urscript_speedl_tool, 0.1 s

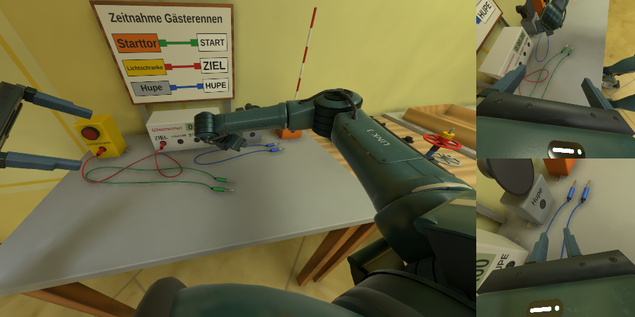R 9 328 512, 45 63 63, 72 16 -67, 31. L -295 151 255, 65 61 46, 27 38 -89, 110. Base. Camera 396, 0 62 78, 100 0 0

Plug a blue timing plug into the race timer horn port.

speedl(in_tool([0.093, 0.126, 0.159, -0.71, 0.10, 0.21]), a=5) # right
rq_move(184) # right
speedl(in_tool([0.000, 0.000, 0.000, 0.00, 0.00, 0.00]), a=5) # left
rq_move(0) # left
set_base([0.000, 0.000, 0.00])
